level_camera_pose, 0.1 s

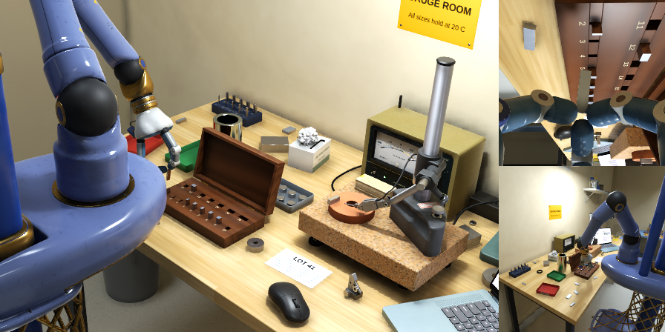R -158 835 1477, 38 84 -37, 91 -27 32, 7, tips 0 -13 132, 10 7 132, -8 5 131. Base. Camera 942, 2 48 87, 100 -3 0
R460709619538584463591473532007t500500500i500500500m500500500 B500500500

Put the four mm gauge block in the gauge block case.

R467712616545578458588468535005t500502499i499496498m500500499
